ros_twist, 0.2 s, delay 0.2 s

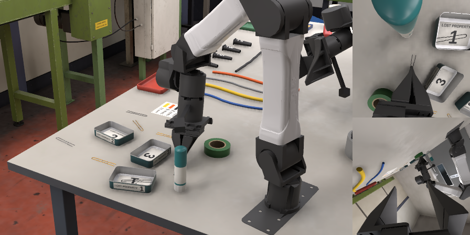R 231 -94 946, 33 90 -27, -85 41 34, 75. L 296 327 863, -6 16 -99, 94 34 0, 0. Camera -267 1036 1413, 57 -70 -44, -77 -64 1

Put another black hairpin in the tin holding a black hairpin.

right_twist: {linear: {x: 0.000, y: 0.000, z: 0.000}, angular: {x: 0.00, y: 0.00, z: 0.00}}
right_gripper: {position: 0.075}
left_twist: {linear: {x: -0.002, y: -0.001, z: 0.044}, angular: {x: 0.00, y: -0.13, z: 0.00}}
left_gripper: {position: 0.017}
